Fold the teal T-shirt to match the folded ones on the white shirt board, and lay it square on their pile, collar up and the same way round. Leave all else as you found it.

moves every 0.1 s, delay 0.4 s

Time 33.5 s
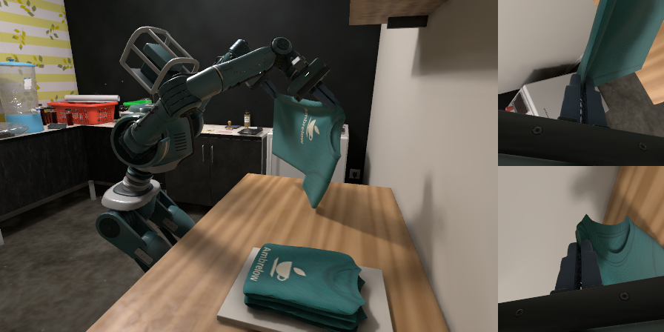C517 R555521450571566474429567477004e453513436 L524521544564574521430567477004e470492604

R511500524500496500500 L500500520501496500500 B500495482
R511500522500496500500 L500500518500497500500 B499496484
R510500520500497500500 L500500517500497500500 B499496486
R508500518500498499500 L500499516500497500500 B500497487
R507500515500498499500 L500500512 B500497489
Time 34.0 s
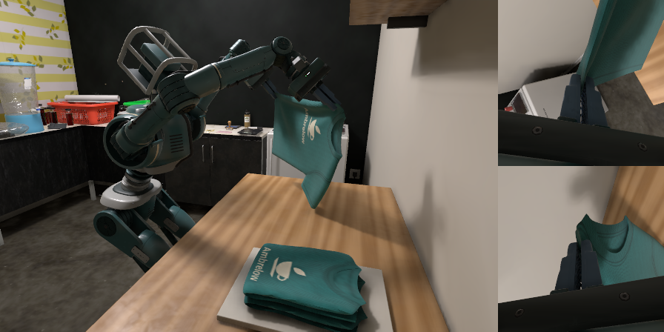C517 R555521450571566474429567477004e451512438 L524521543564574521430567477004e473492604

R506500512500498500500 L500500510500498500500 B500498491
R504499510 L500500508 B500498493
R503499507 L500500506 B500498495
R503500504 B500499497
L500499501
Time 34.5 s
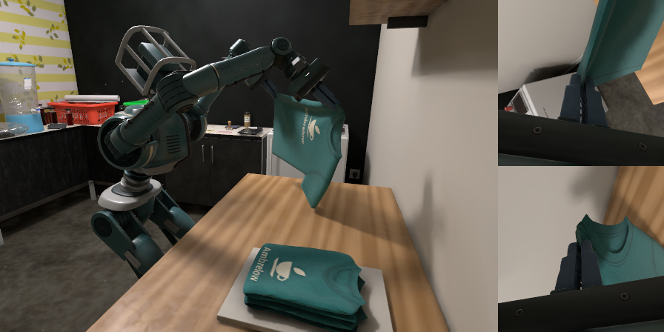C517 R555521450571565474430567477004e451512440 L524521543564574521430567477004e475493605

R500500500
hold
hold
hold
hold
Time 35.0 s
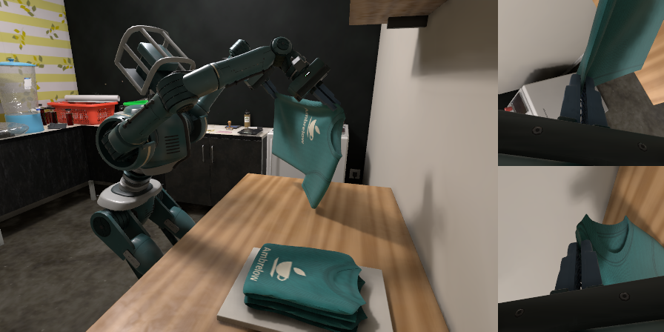C517 R555521450571566474429567477004e451512441 L524521543564574521430567477004e475494605

R500500500
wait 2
R499500499500501500500 L502500500500501500500
R497500496500503500500 L505500499500503500500
R495499493500505500500 L510499498500505500500
R493499491500506500500 L513499497500506500500
R491499490500507500500 L516499496500507500500
R490499489500508500500 L517499496500508499500
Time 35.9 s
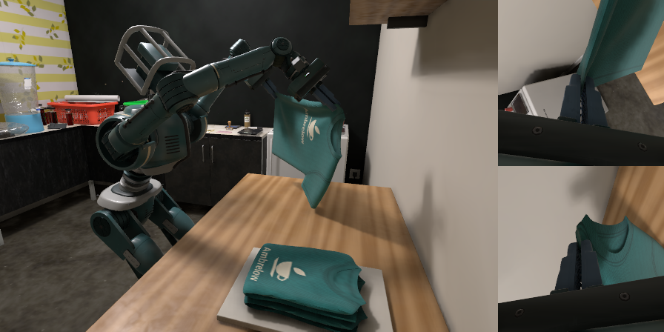C517 R554521450570566472429567478004e450512441 L525521543564574520429567478004e476494605

R488499489500509500500 L517499495500509499500
R487499490500509500500 L517499495500509500500
R487499491500509500500 L516499494500509500500
R486500491500509500500 L516500494500509500500
R486500491500509500500 L515500493500509500500
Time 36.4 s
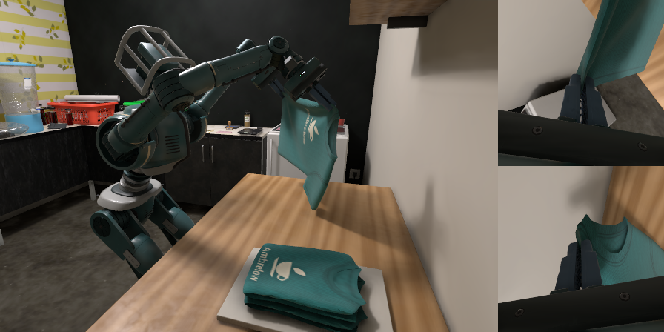C517 R549520445566566463427567488004e448511439 L533521541566574511427567488004e478497606

R485500492501509500500 L515499493500509500500
R484499493501509500500 L514499493501509499500
R483500493500509500500 L513500493500509499500
R482501494500510501500 L513500491500509500500
R481501494500510501500 L514501491500510500500
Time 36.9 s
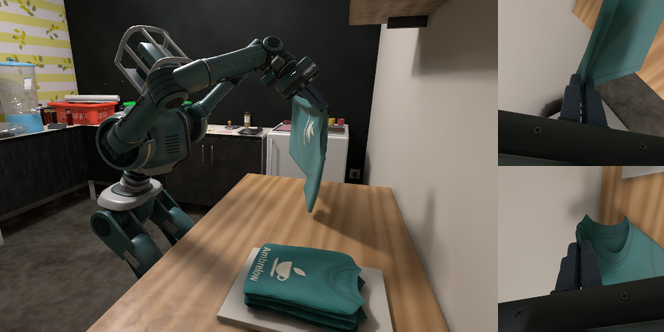C517 R542520440559565453426567500004e445509437 L542521538567574500426567500004e482500606

R479501494500510500500 L513501489500511500500
R478502494500511500500 L513502489500510500500
R480503496500510500500 L510503490500509500500
R484504498500507500500 L507504493500507500500
R485506501500505501500 L500506497500505500500
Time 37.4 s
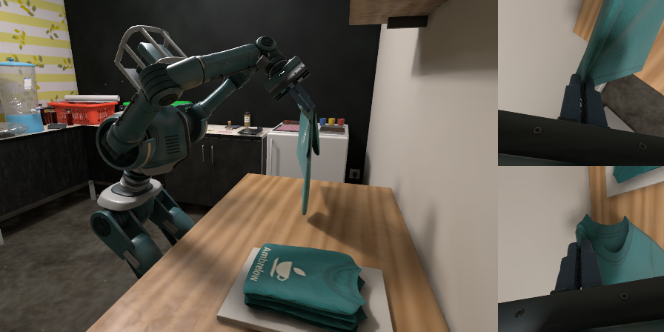C517 R532520437550566444427567513004e441507434 L549521533566574489427567513004e485503606

R485508503 L494509500
R483512505501502502500 L488513503500502501500e497501511
R480515505501501502500 L483515505501501502500
R479516506501501502500 L481516506501501502500
R480517506501500502500 L481517506501500502500
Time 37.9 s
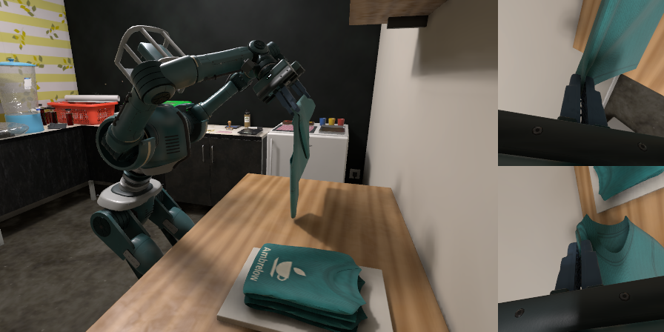C517 R523523436543566438428567521004e438506432 L551524530564574481429567521004e487506606

R481516506501500503500 L482516506501500503500
R481515505501501503500 L482515506501500503500
R482515505501501503500 L482515506501500503500
R482515505501500503500e492500494 L482515506
R481515505501500503500e490497495 L482515505501500503500
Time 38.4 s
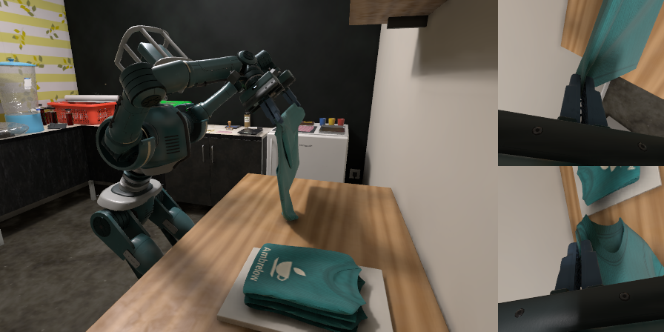C517 R512532439540568439426564522004e433508427 L541532533561577482426564522004e485507613

R481514505501500502500e488494498 L481515505501500503500
R481515505501500503500e490495498 L481516506501500503500
R481515506501500504500 L482515506501500503500
R481515506502501503500 L482515506501501504500
R481516505502501503500e493500497 L481516506501501504500
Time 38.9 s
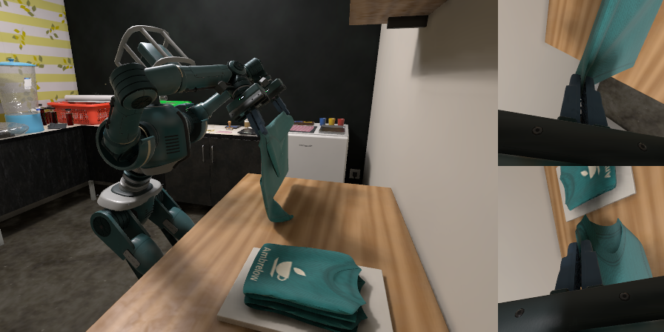C517 R503539442538570439424561523004e428507424 L532540536558580483424560523004e484509618

R482514505501500504500e491494500 L482515505501500503500
R483512505501500504500e492494501 L484513505501500503500
R487510504e495498499 L487511504501500503500
R490508503501500502500 L490509503501500502500
R494505502 L494505502501500501500
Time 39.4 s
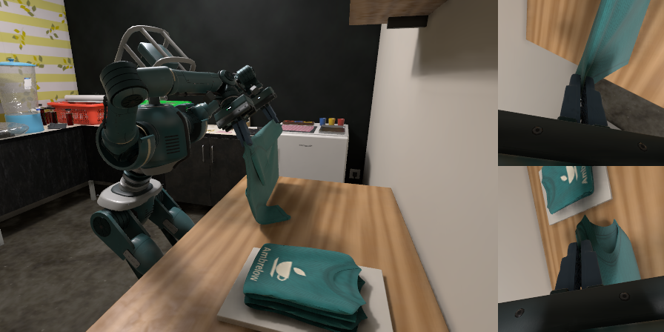C517 R493547445533573441420556524004e424506422 L522548539554583483421556524004e483511622

hold
L500500500500500501500
hold
hold
hold
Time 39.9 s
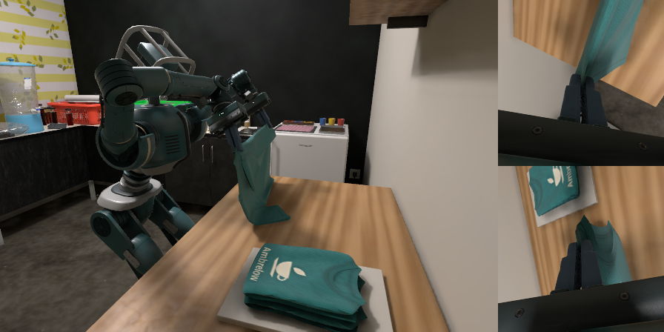C517 R488551447531575442419553524004e423506422 L517552540551585485419553525004e483512624

hold
hold
hold
hold
hold
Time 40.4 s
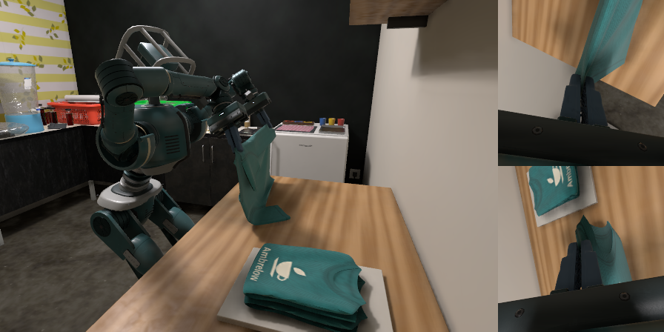C517 R488551447531575442419553524004e423506422 L517552540551585484419553524004e483512624

R497502500500500501500 L497502501501500501500
R493505501501500503500 L493505502501500503500
R489508503501501505500 L489508503501500504500
R486510504502501506500 L486510504502500506500
R484512505502500507500 L484512505502500507500e498499502
R483513504502500507500 L483514505502500507500
R482514505502500508500 L482514506503500508500
R482515505503500508500 L482515506503500508500
R483515505503501508500 L483515505503500508500
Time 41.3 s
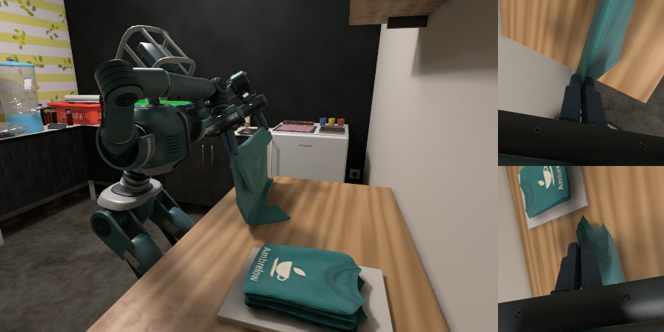C517 R483555448526578443415547526004e422507421 L512555542545588486415547525004e483512624

R483515505502501508500 L483515505502500508500
R483515505502500509500e501501500 L483515505502500509500
R483515504502500509500 L483516505503500509500
R485514504503500508500 L485515505503500508500
R487514504502500507500 L487513504502500507500
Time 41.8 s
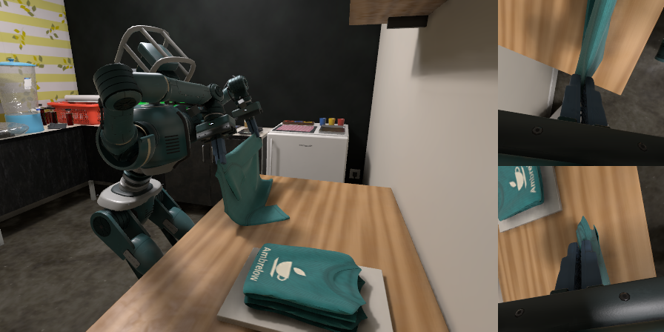C517 R474562451515583447410534528004e423509420 L503563544532594491410534527004e484514625

R490511503502500505500 L490510503501500505500
R492507502501500504500 L493507503501500504500
L496504502
R499501501
hold
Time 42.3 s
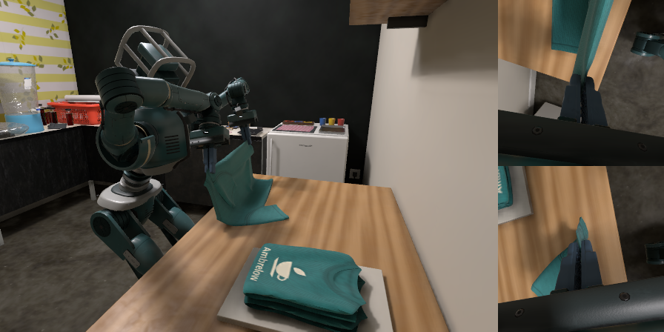C517 R467570453503586450406520528003e424510419 L495571547519598494406520528004e485516625

R500500500
hold
hold
hold
hold
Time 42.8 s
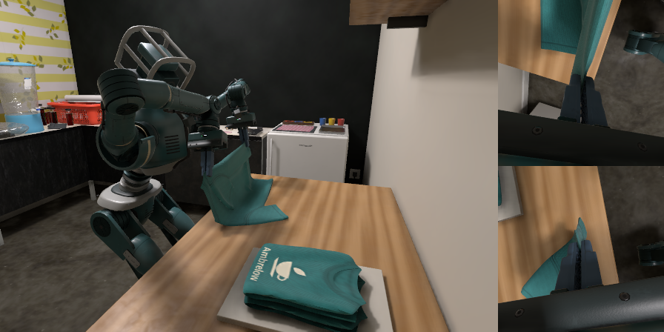C517 R465571453501587450406518528003e424511419 L494572547517598495406518528004e485517626

R503498499501500501500 L501498499501500501500
R506496498501500503500 L504496498501500503500
R509495497501499504500 L507494498501499504500
R512494496501499504500e502493506 L509493498501499505500
R515493496501499505500e502489509 L510493497501499505500
R516493495501499506500e505492509 L512493496502499506500
R517495495502498506500 L513495496502499506500
R517497495502498506500 L513496496502499506500e504497490
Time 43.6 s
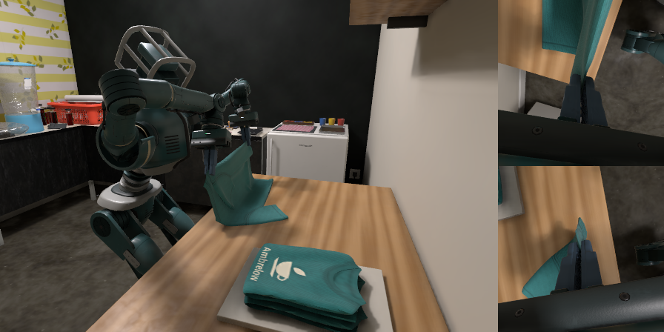C517 R469569452497588452405513528003e425510420 L496570547512599497405512528004e486516624

R517498495501499506500 L512498496502498506500
R517499495501499507500 L512499496502498507500
R517502495502499507500 L513502496502499507500
R517504495502499507500 L513504496502499507500
R517505495502498507500 L513505496501499507500
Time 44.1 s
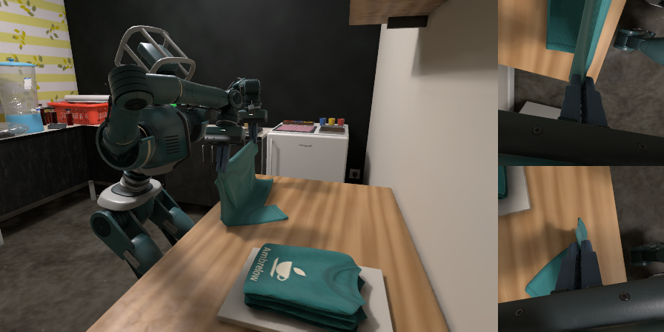C517 R477567450489588454403501526003e430509424 L503567545501600500403501526004e489516619

R517506495502498508500 L513506496501499508500
R516507495501499507500 L513506496502499507500
R515507495501499506500 L513507496502499506500
R515508495501499506500 L513507496501499506500
R515509496501499505500 L513508496501499506500
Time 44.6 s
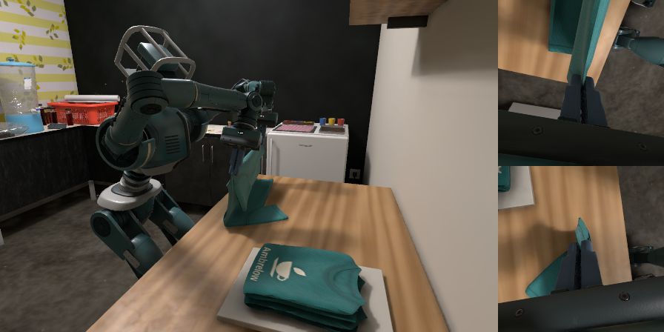C517 R487569447478588457404487523003e438512427 L509569542487599503404487524004e493518612

R515510496501500505500 L513510496501500505500
R514511495501500505500 L513511495501500504500
R513511496501500504500 L513511496501500504500
R512510497501499503500 L511510497501500504500
R509508497500499502500 L508508498
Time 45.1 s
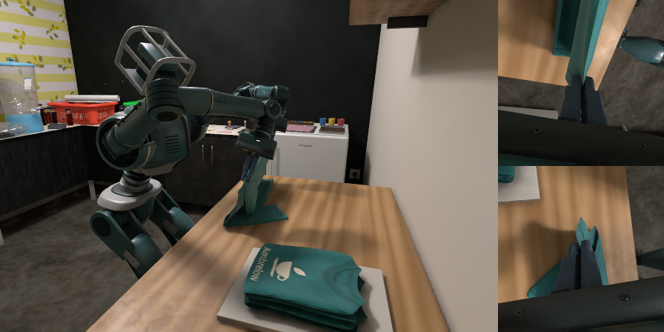C517 R495573445469586459405476522003e447517432 L516574540477597505405476522004e497522606

R506507498500500502500 L506506498500500501500
L503503499500500501500
R501501500
R500500500 L500500500
hold
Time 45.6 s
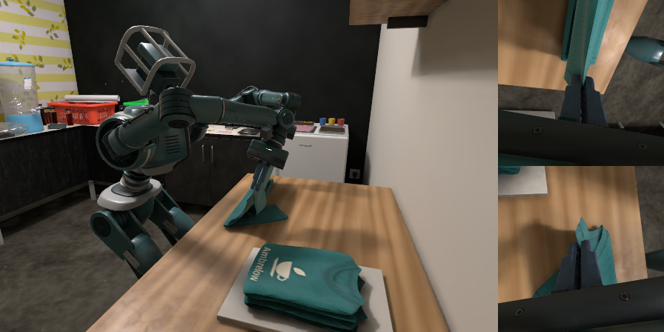C517 R500578443464584460407471521003e452521435 L522579539472596506407471522004e500526601

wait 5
R500502500 L500503500501500501500
R501505500500500501500 L501505500501500502500
R502509499501500503500e504503504 L502509499
R503511499501499503500 L503511499500499503500
R504513499500499503500 L504513499500500503500
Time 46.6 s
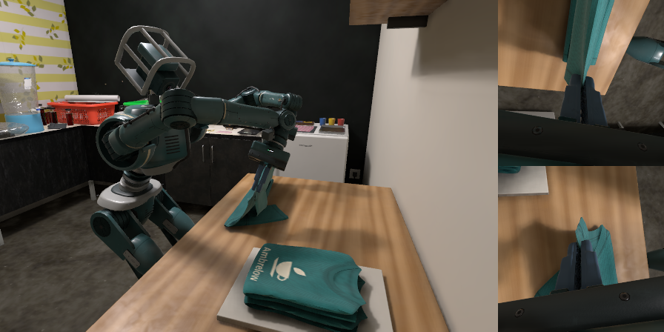C517 R500578443464584460407471522003e452522435 L522579539471596507407471522004e500526600

R504514499500500503500 L505513499501500503500
R505514498 L505514498501500502500e503505492
R506513498501500502500 L505514498500500502500e503505492
R506514498 L506513498500500502500
R506514498 L507513498
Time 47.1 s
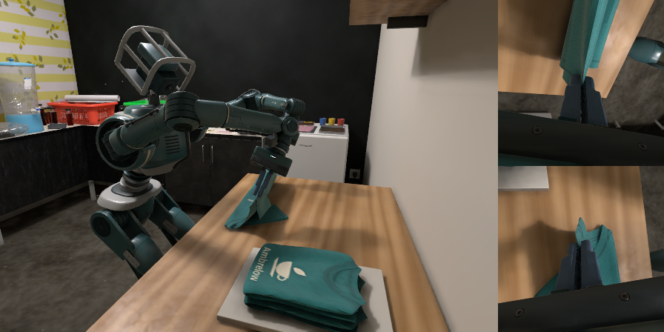C517 R502584442461583461408466521003e456525437 L523584538467594507408466521004e502530597

R507513498500500501500 L508513498501500501500
R508513498 L508513498
R509513497500499501500 L509513498500500501500
R509512497 L510512497
R510511497 L510511497
